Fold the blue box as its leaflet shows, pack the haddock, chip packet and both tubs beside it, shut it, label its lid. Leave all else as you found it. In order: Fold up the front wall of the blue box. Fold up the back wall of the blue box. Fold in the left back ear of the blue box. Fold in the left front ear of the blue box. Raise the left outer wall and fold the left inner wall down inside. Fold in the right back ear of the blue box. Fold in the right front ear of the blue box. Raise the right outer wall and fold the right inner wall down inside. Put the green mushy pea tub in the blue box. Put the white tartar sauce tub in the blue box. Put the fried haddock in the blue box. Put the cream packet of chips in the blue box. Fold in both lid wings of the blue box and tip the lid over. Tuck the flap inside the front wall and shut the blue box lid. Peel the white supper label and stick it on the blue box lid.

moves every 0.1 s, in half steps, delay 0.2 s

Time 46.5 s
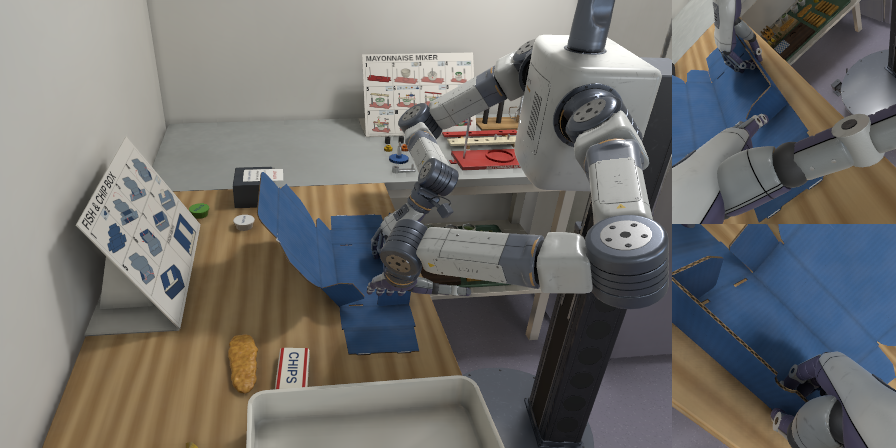C531 R546695535512599505402513482000t518548621i524561622m505559620r488600622l472599605e564643622 L539681452501598481505480402096t622499532i527357597m504347602r483355598l460377585e606603402

L532546402507496499500
L531544408507498499500
L519532438506498501500
hold
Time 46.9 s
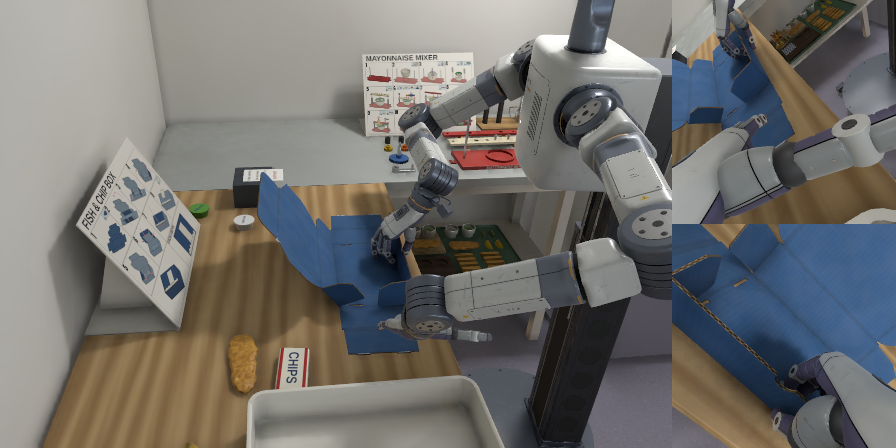C531 R546695535512599505402513482000t518548621i524561622m505559620r488600622l472599605e564643622 L546689433501599488510488401096t622499532i527357597m504347602r483355598l460377585e613599401

L497504497
hold
hold
hold
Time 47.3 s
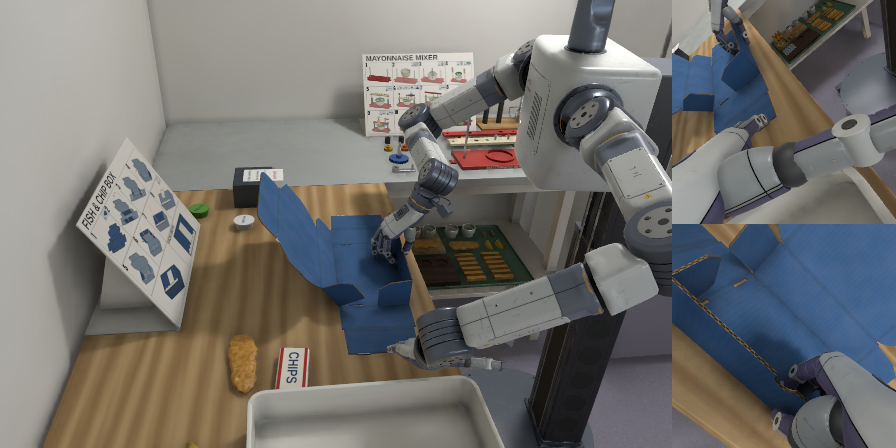C531 R546695535512599505402513482000t518548621i524561622m505559620r488600622l472599605e564643622 L548692427501600490510490401096t622499532i527357597m504347602r483355598l460377585e613598401

R508518504494498492500 L497510500
R510508502493498503500 L500516500
R505488503494498502500 L504520502499498498500
R498462501495500497500t503527484r500503497 L507520502
